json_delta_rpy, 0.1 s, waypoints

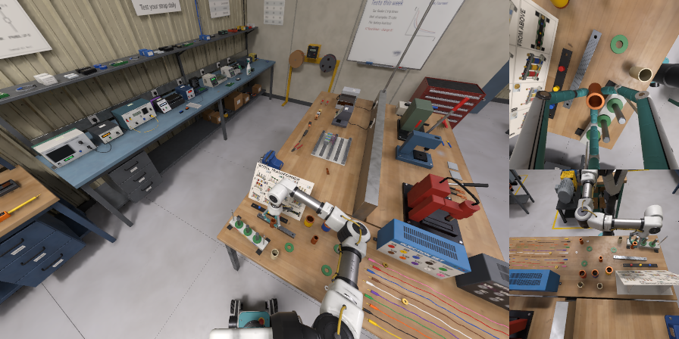R 534 -128 157, 0 0 -100, -77 64 0, 29, tips 0 -19 198, 20 11 199, -19 10 199. Base. Camera 58 -11 1136, 68 -1 -73, -2 -100 0

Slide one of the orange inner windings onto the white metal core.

{"arm": {"position": {"x": 11.2, "y": 69.8, "z": 20.0}, "rotation": {"roll": 0.2, "pitch": -0.2, "yaw": 0.0}, "grip": 0.08, "thumb": {"thumb_x": 0.0, "thumb_y": 8.6, "thumb_z": -2.3}, "index": {"index_x": -16.6, "index_y": -7.2, "index_z": -5.0}, "middle": {"middle_x": 16.0, "middle_y": -7.9, "middle_z": -5.9}}}
